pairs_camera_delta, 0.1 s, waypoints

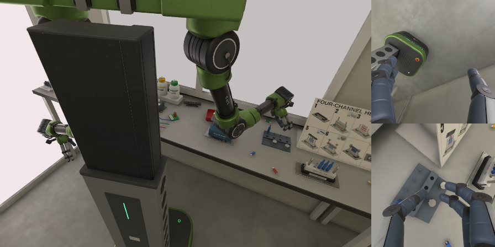R 563 17 1122, 44 80 41, 22 35 -91, 26, tips 0 -19 146, 12 30 146, -12 18 146. L -688 169 1188, 19 81 55, -31 -48 82, 126, tips 0 75 145, 12 -74 147, -12 -74 147. Base. Camera 1663, 4 -78 -63

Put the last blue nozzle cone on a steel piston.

R: position x=-31 y=-31 z=+60 rotation rx=+1.7 ry=-5.5 rz=-4.7 grip=-1 thumb thumb_x=+0 thumb_y=+0 thumb_z=+0 index index_x=+0 index_y=+0 index_z=+0 middle middle_x=+0 middle_y=+0 middle_z=+0 | L: position x=+1 y=+0 z=-1 | base forward=+0 left=+0 turn_left=+0.0
